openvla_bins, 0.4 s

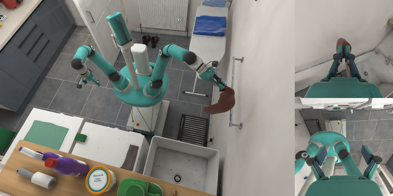R -398 -99 1229, 12 46 88, -96 -17 22, 96. L 409 -66 920, 76 65 -3, -63 72 -30, 5. Camera 2321, -11 -46 -88

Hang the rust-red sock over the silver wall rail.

128 128 128 128 128 128 255 182 72 135 117 122 94 11
